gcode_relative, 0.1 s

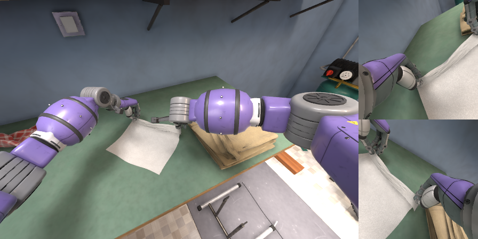R 609 -42 60, 8 -4 -100, 99 -7 8, 0, tips 15 49 121, 21 54 126, 3 54 126, -13 48 122. L 698 158 51, 8 -4 -100, -86 50 -9, 0, tips 17 -44 123, 22 -58 126, 4 -58 125, -12 -53 121. Base. Head -5 42. Camera 177 -7 497, 74 -6 -67, -9 -100 0

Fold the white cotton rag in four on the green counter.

T1 G91 G1 X-2.0 Y1.3 Z3.0 A0.1 B0.5 C0.0 S0.0
T2 G91 G1 X-1.9 Y2.1 Z2.0 A0.0 B0.5 C0.0 S0.2
